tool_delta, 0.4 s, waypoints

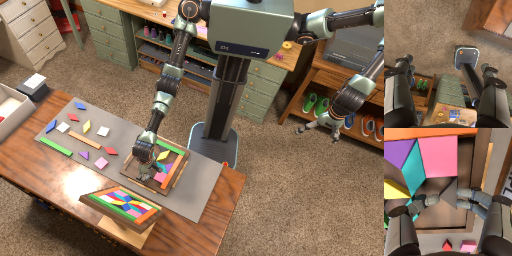R -145 1150 473, 0 100 1, -44 1 -90, 28, tips 0 -23 129, 12 22 131, -12 22 130. L 560 858 531, 0 100 0, -98 0 18, 126, tips 0 75 145, 12 -74 147, -12 -74 147. Base. Camera 2084, 5 84 54, 100 -6 0

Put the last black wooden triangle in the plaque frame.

R500500501500500500501t500498500i500500500m500500500 L500500500500500500500 B500500500
